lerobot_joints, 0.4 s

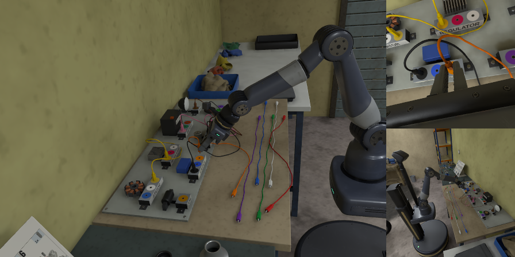R joints -14 32 83 -13 25 19, 648 126 80, 64 6 -76, 9 -100 -1, 12. Torso joints 392. Base. Camera 372 1089 684, 26 -85 -46, -96 -24 -11
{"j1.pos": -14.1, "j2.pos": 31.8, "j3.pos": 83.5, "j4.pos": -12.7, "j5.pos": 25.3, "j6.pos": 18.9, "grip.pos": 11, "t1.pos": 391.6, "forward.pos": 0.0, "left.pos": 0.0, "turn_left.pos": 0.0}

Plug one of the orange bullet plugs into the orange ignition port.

{"j1.pos": -13.8, "j2.pos": 33.8, "j3.pos": 83.6, "j4.pos": -12.5, "j5.pos": 23.1, "j6.pos": 18.3, "grip.pos": 0, "t1.pos": 391.6, "forward.pos": -0.1, "left.pos": 0.2, "turn_left.pos": 0.0}
